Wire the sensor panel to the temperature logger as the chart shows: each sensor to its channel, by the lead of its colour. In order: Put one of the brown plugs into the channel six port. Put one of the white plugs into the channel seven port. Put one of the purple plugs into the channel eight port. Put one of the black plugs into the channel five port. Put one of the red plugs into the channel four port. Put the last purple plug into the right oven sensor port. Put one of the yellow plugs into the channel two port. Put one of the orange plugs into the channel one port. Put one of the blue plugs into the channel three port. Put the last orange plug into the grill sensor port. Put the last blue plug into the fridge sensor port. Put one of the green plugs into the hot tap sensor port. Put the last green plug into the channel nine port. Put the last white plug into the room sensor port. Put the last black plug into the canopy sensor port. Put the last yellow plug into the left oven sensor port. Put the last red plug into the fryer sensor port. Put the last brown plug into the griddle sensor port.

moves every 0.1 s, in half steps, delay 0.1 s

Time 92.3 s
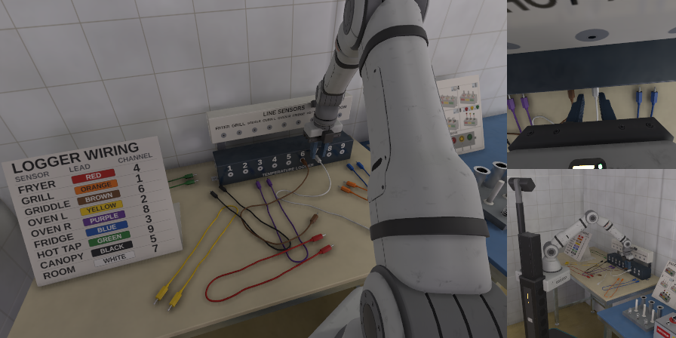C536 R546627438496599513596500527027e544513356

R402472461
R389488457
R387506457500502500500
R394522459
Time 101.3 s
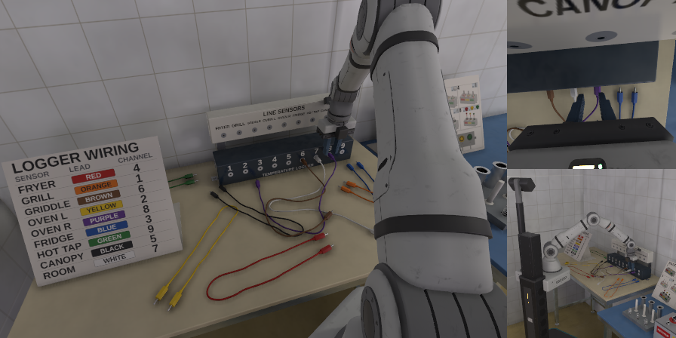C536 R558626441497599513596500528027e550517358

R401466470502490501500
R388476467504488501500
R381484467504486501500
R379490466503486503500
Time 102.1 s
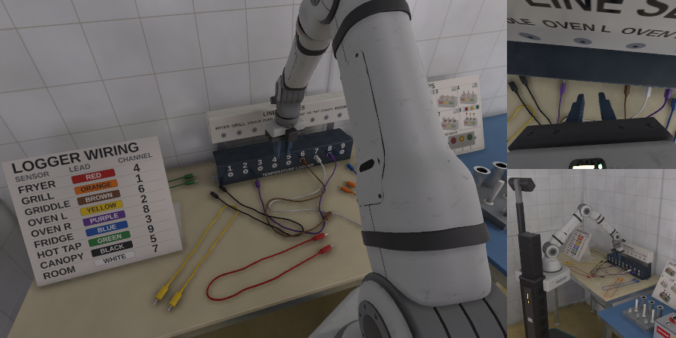C536 R512619427492598517590499544027e529503347

R377506466503488503500
R377510468503486503500
R382518471503486503500
R390528475505486503500
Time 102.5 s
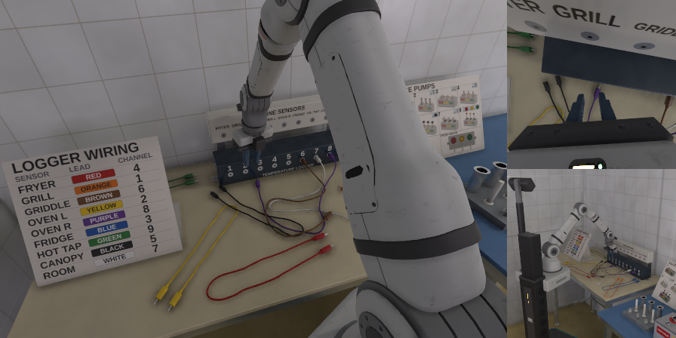C536 R487621420489598519585500552027e518502343

R406538480505488503500
R425544487503490503500
R450544494501492504500
R472536496
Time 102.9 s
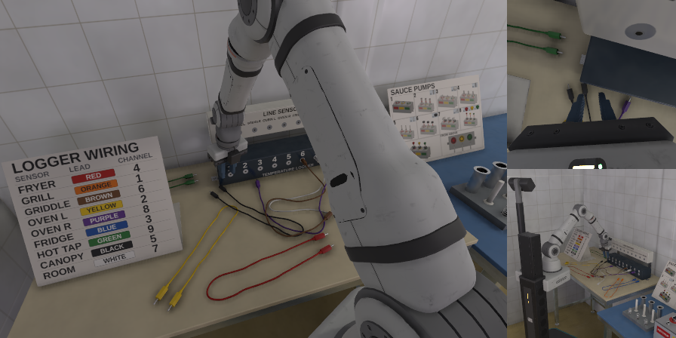C536 R469629417486597520581500559027e507507344

R487522500
R496508499
hold
hold
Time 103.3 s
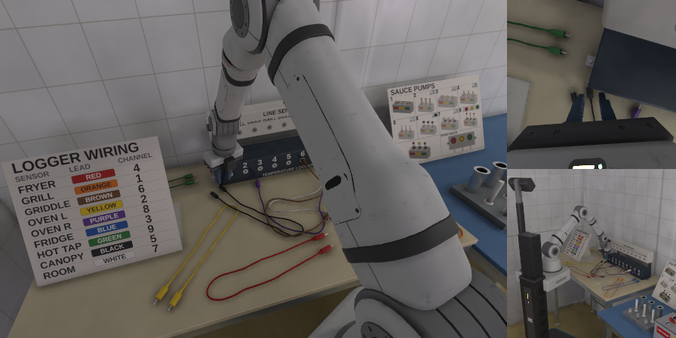C536 R466633416485597520580500560027e505511346

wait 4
R498514499502496499500
R495528497502492499500
R495540497500492500500
R496540499
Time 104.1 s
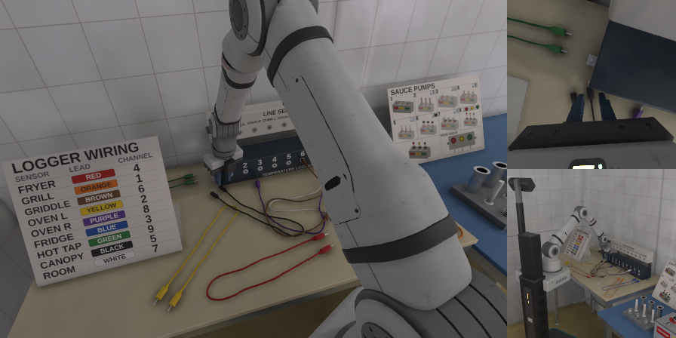C536 R466635416484597521578500562027e504512347

R498534501
R500524500
hold
R501504498
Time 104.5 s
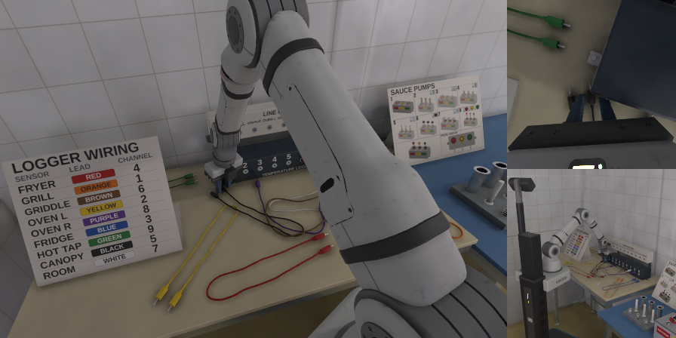C536 R465642416484597520577500563027e502516350

hold
hold
R500498500500500500473
hold
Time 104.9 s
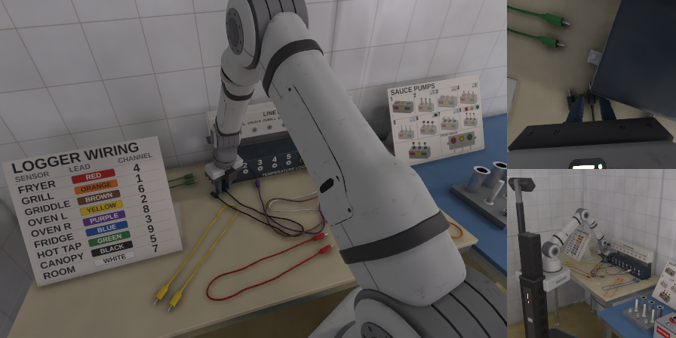C536 R465643416484597520577500563027e502516350

hold
hold
hold
R500500500
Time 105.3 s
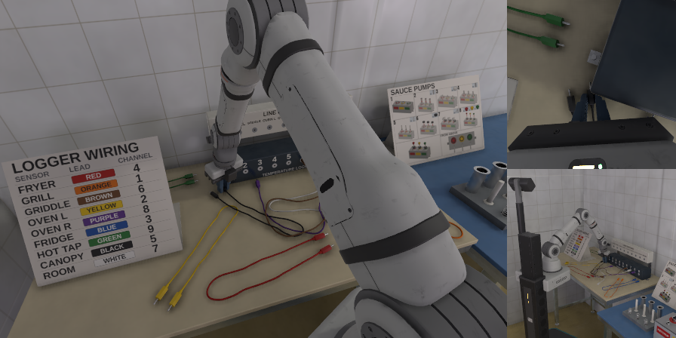C536 R465643416484597520577500563014e502516350

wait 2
R506482500
R515462500500502500500
R535440500500506500500
R559430503502512499500
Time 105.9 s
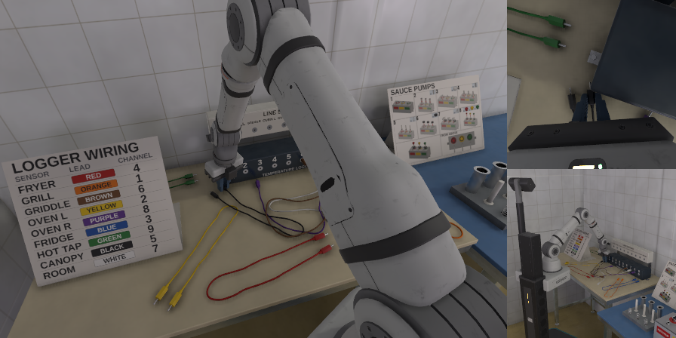C536 R466640415484597519577501564014e503514348

R582426509502518499500
R588436507499518498500
R602452513498520499500
R616470517498522499500
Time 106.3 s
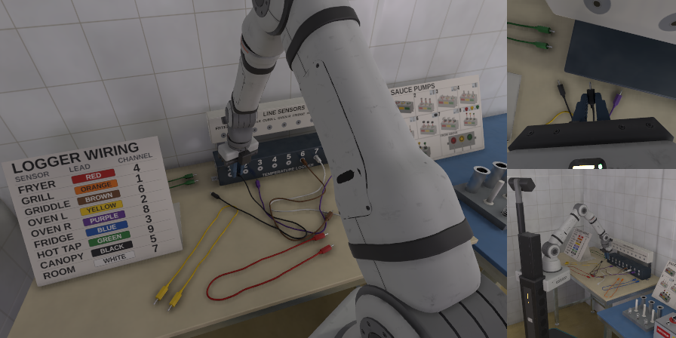C536 R480626417486597521583500556014e513504343

R622488522500524500500
R622504522499524498500
R618520523499524498500
R608532524499522498500
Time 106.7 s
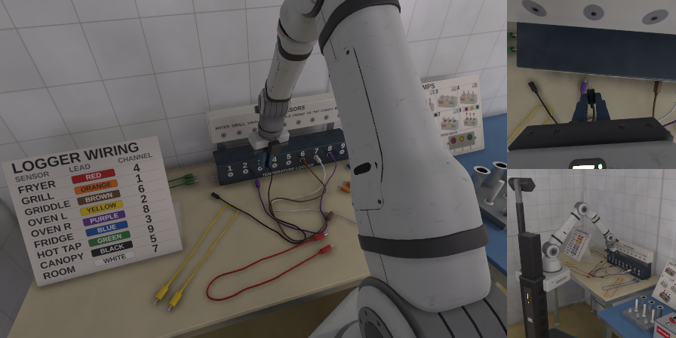C536 R504623421489597522591500541014e525501343

R586540520502520499500
R563544514500516500500
R537538512500510500500
R520528511499506498500
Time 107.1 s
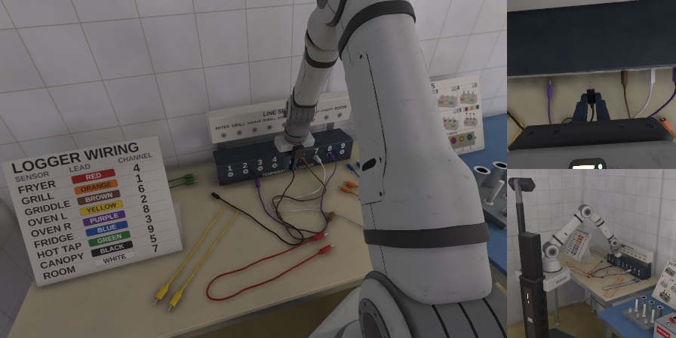C536 R523630425493597524596500528014e533505349

R506514506
hold
R500498500
hold
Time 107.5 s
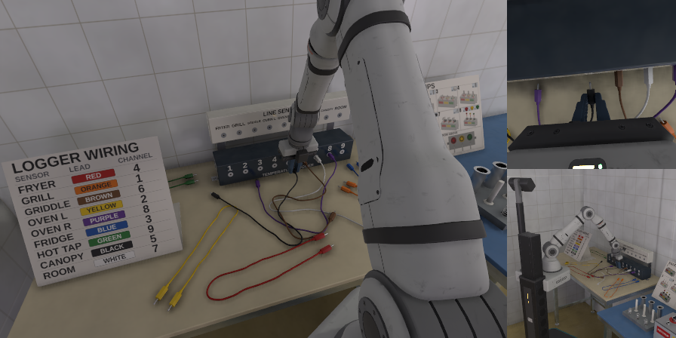C536 R525634427494597524597500526014e533508351

hold
hold
hold
R500498506502502501500
R499498511
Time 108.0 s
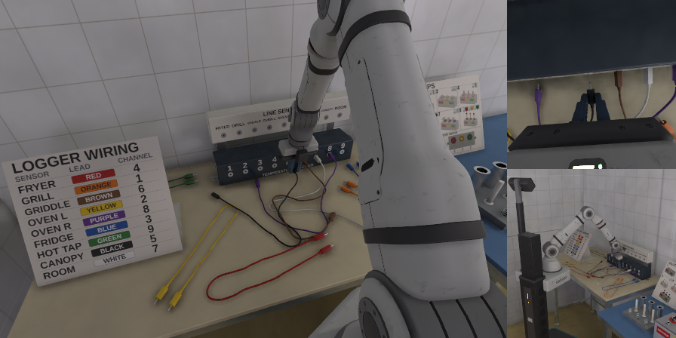C536 R525634427494597524597500526014e533508351

R498498513502502501500
R496498514
R496500514
R496500514
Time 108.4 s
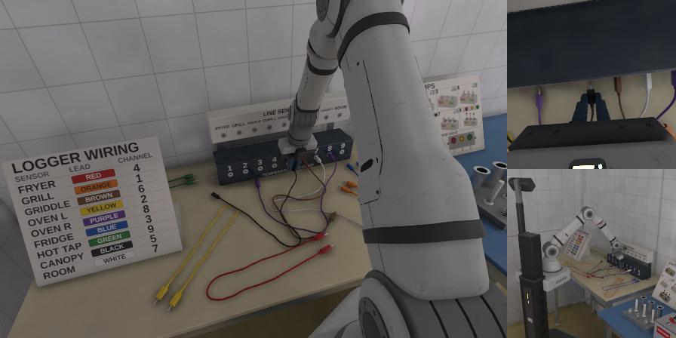C536 R525634429494597525597500524014e533509352

R496500516
R496500516
R496500520
R494500521
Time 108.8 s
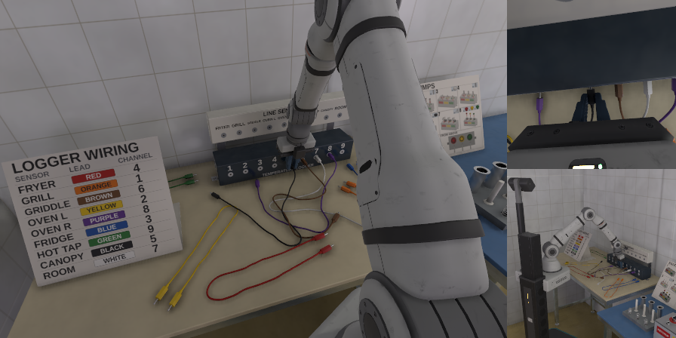C536 R524634432494597525597500524014e533510353

R496500520
R494500523
hold
hold
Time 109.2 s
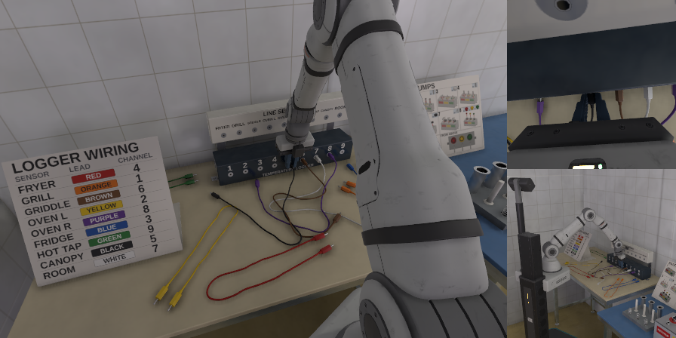C536 R523634433494597524597500525014e533512354

R498500509
R499500504
R500500500
R501500498
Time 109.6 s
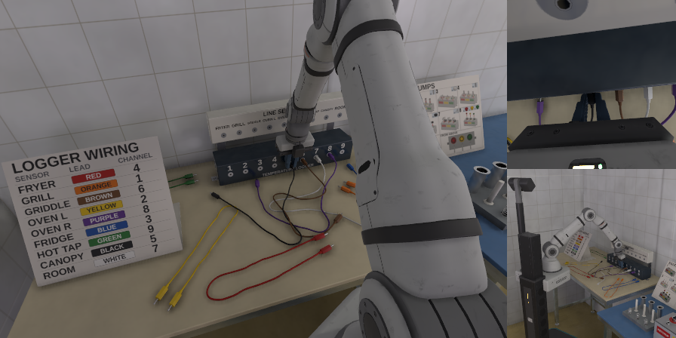C536 R523634433494597525597500525014e533511354

hold
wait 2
R501500498500500500513
hold
hold
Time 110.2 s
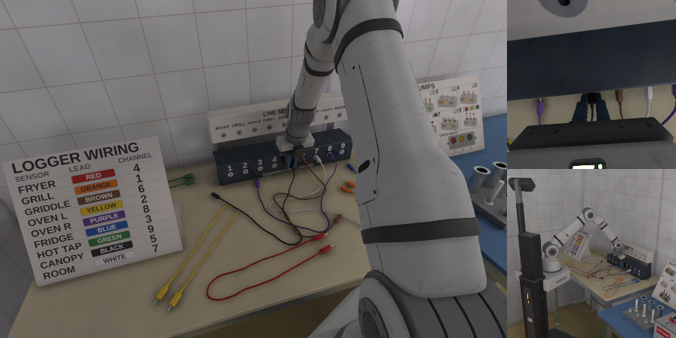C536 R523634433493596526597500525014e533511354

hold
hold
hold
R501488496
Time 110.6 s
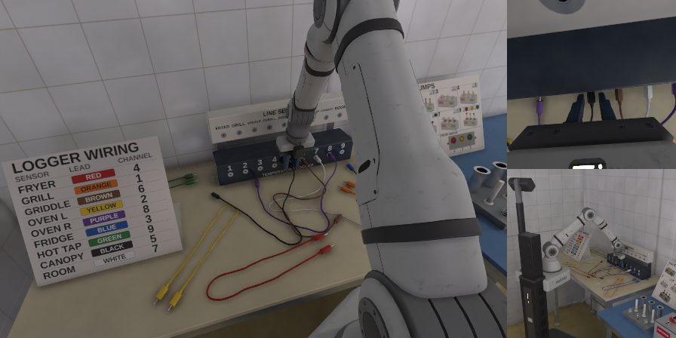C536 R524634433493596526597500525027e533511354

R501468489499502498500
R505452475499508498500
R508446456499518498500
R512450429497530497500
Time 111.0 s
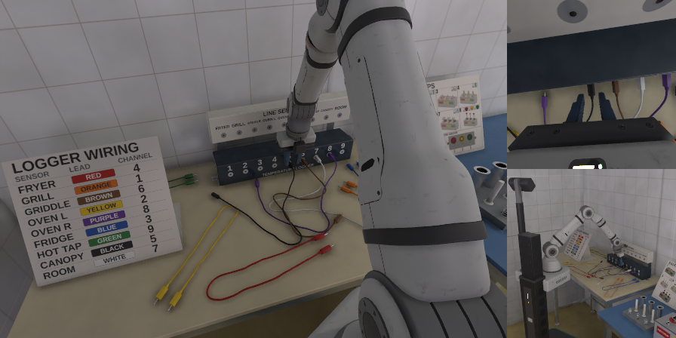C536 R524627430495597526598499521027e533507350

R517458403494544495500
R518470382494554494500
R519480371494560494500
R520490366492564494500
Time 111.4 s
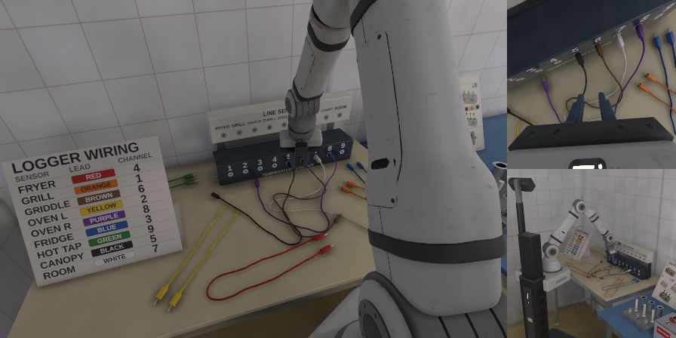C536 R528619406508597522599496484027e532492333

R521498364490564495500
R521504362488564495500
R519508363489566497500
R518516367491564497500
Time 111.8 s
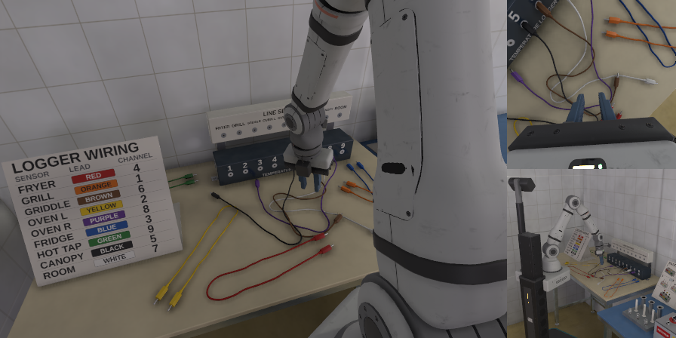C536 R532619382517598512585492447027e531486324

R516526374491560498500
R512536390492554500500
R509546414492544500500
R507546441494532500500
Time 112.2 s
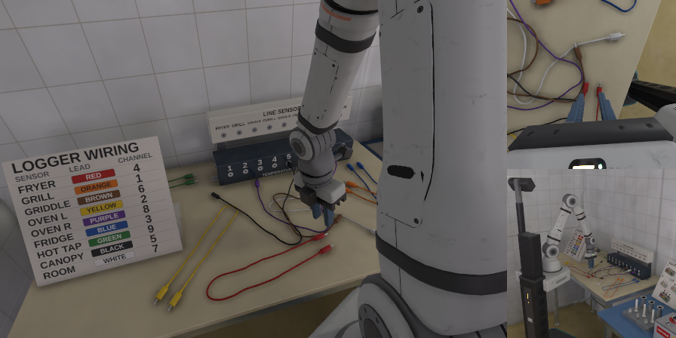C536 R535625358519598499557488418027e531484319

R503538468496520499500
R502524485
R500510494498502501500
R499502498
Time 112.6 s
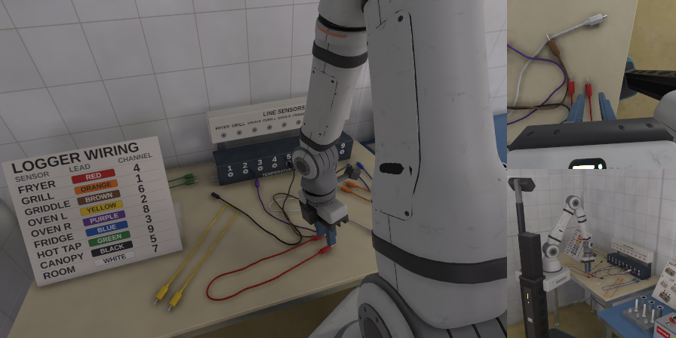C536 R536632352519598495546486413027e530487325

hold
hold
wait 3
R501514502
R501530502500498500500
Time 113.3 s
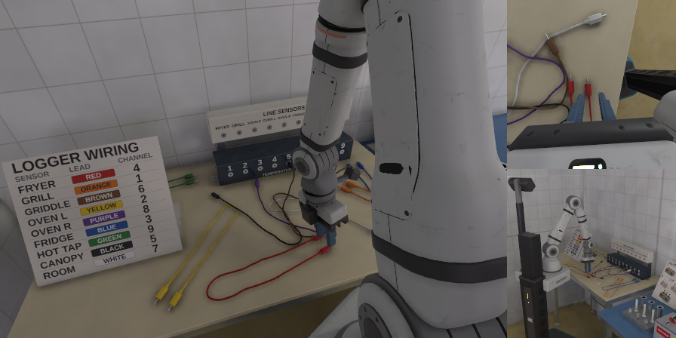C536 R536632352519598494547486413027e530487325

R501542502
R501544502500498500500
R500536500
R500526500
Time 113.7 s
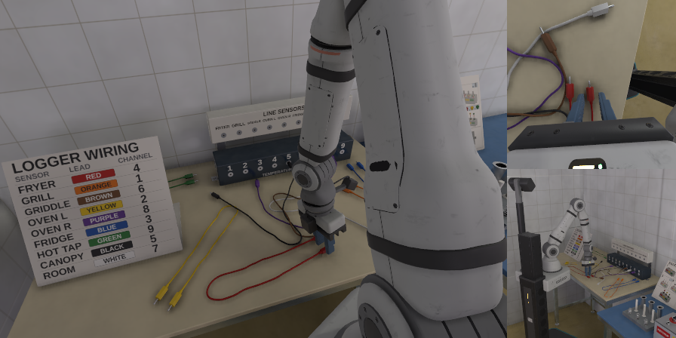C536 R536641352519598494548486413027e529492333

R500512500
hold
hold
R500502500500500500474
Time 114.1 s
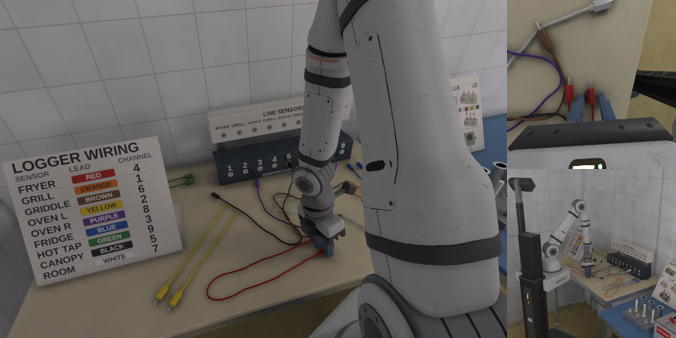C536 R536643352519598494548486413026e528495337

hold
hold
hold
hold
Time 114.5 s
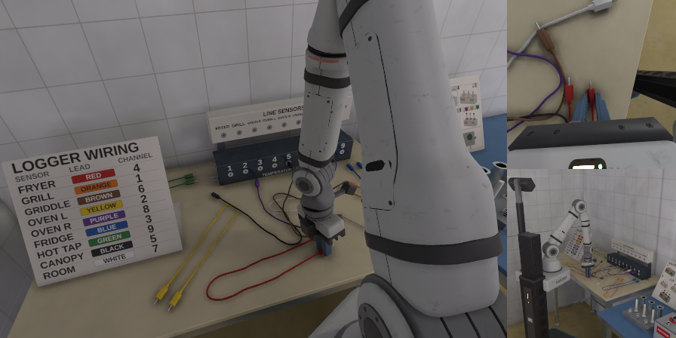C536 R536643352519598494548486413013e528495337

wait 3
R499480504500496500500
R498460513501492502500
R491440532502482501500
R487434552502470501500
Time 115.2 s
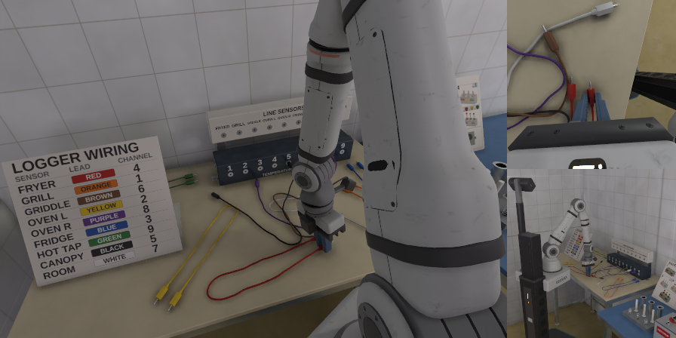C536 R536639353519598495550486415013e529492333

R478432573503460503500
R474438585504454505500
R468452602504446505500
R465466613504440505500
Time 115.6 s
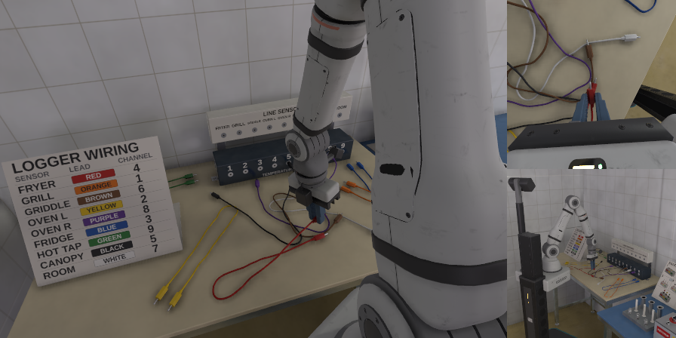C536 R532626367517599502570489430013e530486323

R461484620504438505500
R462494622504438507500
R460504623504436507500
R462512622502436508500
